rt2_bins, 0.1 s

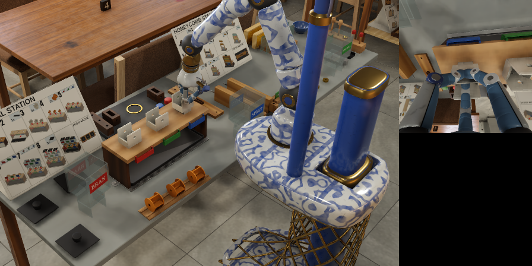R 466 85 211, 12 -4 -99, 58 81 4, 0, tips 0 -9 144, 6 0 144, -9 5 146. Base. Camera -658 1276 1342, 52 -59 -62, -74 -67 1

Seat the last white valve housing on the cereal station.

0 128 128 126 128 128 128 220 128 128 128 128 128 128 128 128 128 128 128 128
